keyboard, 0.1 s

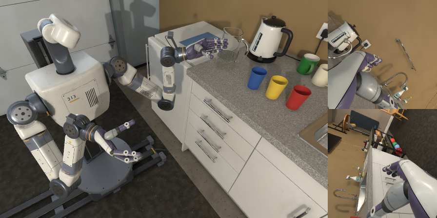R -94 552 396, 97 -15 21, 25 30 -92, 96, tips 15 -12 123, 21 106 124, 4 106 125, -13 107 122, -28 104 102. L 229 426 762, 75 -17 -63, -61 16 -77, 96, tips 15 12 123, 21 -106 124, 4 -106 125, -13 -107 122, -28 -104 102. Base. Camera 830, 0 72 69, 100 -1 0

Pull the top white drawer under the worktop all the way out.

B 0 -2 3.2
